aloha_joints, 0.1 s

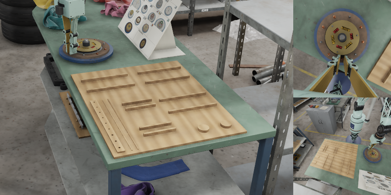R joints -64 40 115 -1 25 5, 337 617 53, 1 0 -100, 86 -51 1, 16. Torso joints 164. Base. Camera 1235 -1117 919, -26 83 -50, 95 32 4
[-1.112, 0.700, 2.013, -0.015, 0.429, 0.087, 0.09, 0.164, 0.000, 0.000, 0.000]

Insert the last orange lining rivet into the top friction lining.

[-1.112, 0.670, 2.012, -0.020, 0.457, 0.087, 0.32, 0.164, 0.000, 0.000, 0.000]
